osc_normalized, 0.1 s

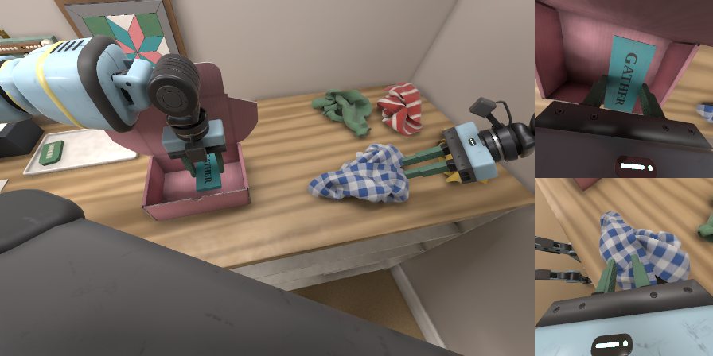R 564 -194 108, -5 71 -70, 100 8 1, 27. L 429 251 87, 0 1 -100, 50 -87 -1, 54. Base. Head 18 54. Camera 188 23 468, 56 18 -81, 31 -95 0

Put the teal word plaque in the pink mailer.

[0.000, 0.000, 0.000, 0.000, 0.000, 0.000, 0.51, 0.008, 0.002, -0.103, 0.000, 0.000, 0.000, 0.06, 0.000, 0.000, 0.000, 0.000, 0.000]
